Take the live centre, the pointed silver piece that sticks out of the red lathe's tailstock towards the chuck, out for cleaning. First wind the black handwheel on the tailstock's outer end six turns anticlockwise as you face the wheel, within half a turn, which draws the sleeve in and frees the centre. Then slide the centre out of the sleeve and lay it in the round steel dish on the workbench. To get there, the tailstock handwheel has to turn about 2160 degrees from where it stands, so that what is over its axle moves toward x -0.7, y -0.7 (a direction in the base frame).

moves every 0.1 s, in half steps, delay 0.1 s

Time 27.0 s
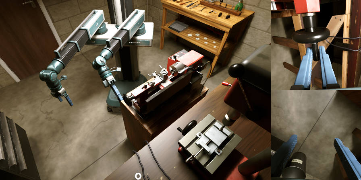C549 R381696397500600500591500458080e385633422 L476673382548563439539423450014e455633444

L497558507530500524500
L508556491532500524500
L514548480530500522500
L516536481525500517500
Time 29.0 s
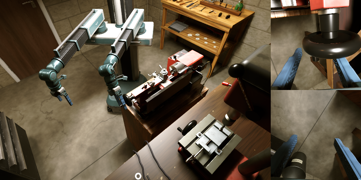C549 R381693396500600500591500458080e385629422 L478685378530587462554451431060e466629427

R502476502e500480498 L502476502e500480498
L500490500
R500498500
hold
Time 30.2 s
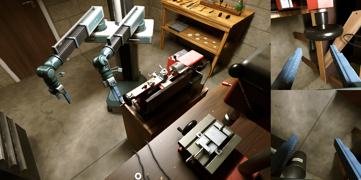C549 R381690396500600500591500458080e385627422 L473673385540573445542432440060e456627446

L546456578483496481500
L569468576489492486500
L582478571494490491500
L589488564499490494500
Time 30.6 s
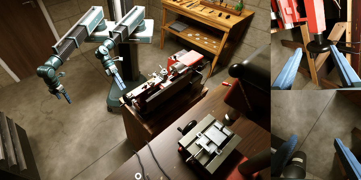C549 R381690396501600500591499458080e385627422 L484665401551561439534421449060e463627464

L593494559503490494500
L595496555503488496500
L594498553505488497500
L587502547506490499500
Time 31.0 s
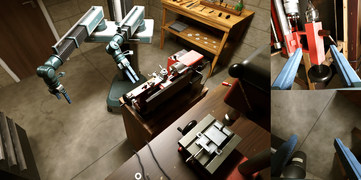C549 R381690396501600500591499458080e385627422 L503665413557560444536421451060e476627474

L574502539504492499500
L552500528504494501500
L531500518502496500500
L515498509
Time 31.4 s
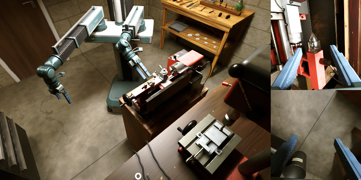C549 R381689396501600500591499458080e385627422 L517666420560562449538422450060e485627478

L506496503
hold
hold
hold
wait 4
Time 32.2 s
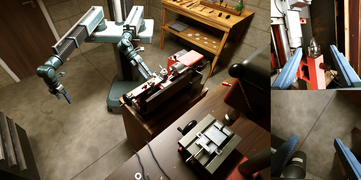C549 R381690396500600500591500458080e385627422 L518665421560562450538422450060e485627478

L499506496501504504500
L500514492504510511500
L503520486502518519500
L503524482501522525497
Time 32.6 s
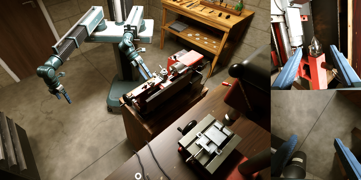C549 R381690396501600500591499458080e385627422 L518669419552567447540426446060e489627478

L506520479499522526500
L506516479497522528500
L506514479496518530500
L508514481498514532497
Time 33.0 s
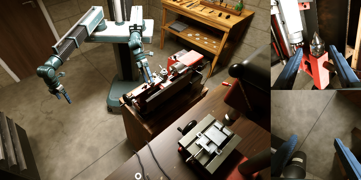C549 R381689396501600500591499458080e385627422 L520673414528574439546434441057e501627478

L509516483502512533500
L506516489506512534500
L502512492508514532500
L499508496507514528500
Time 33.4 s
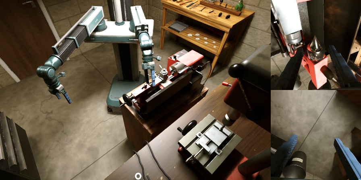C549 R381690396501600500591499458080e385627422 L521677411504580440554448434054e514627474

L498502500506512522500
L498498500504508513500
L498496502501504506500
hold
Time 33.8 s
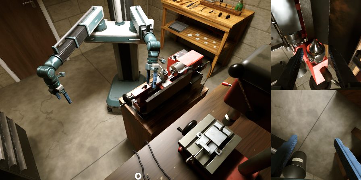C549 R381690396500600500591500458080e385627422 L521678410491581442555456429054e520627471

hold
L500498502500500500460
L500498502500500500460
L500496500500500500460
hold
L500496502500500500460
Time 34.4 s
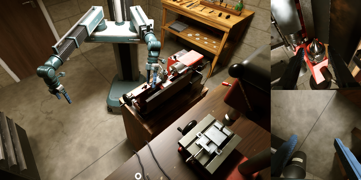C549 R381689396500600500591500458080e385627421 L521678410491581442555456429038e520627471

L499498504500500500462
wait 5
L507498507
L513498515
L522498521
